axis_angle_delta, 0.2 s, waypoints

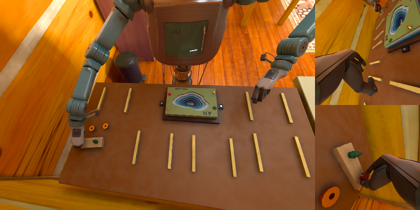R 643 -513 42, 10 -49 -87, 98 20 0, 7, tips 15 32 124, 16 63 125, 6 44 72. L 417 328 139, 45 10 -89, -65 72 -24, 28, tips 16 -17 107, 16 -76 107, 6 -43 74. Base. Camera 745 -11 722, -44 -16 -89, -11 99 -12

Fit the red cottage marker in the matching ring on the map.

right position: 0.1 0.0 1.1; gripper: 0.0; thumb: 0.1 1.1 -0.3; index: 0.1 -1.0 -0.3; middle: 0.0 0.0 -0.3
left position: 0.0 0.0 0.0; rotation: 0.03 0.65 0.76 0.1; gripper: 2.8; thumb: -0.1 0.0 0.0; index: 0.0 0.0 0.0; middle: 0.0 0.0 0.0
base: 0.0 0.0 0.0
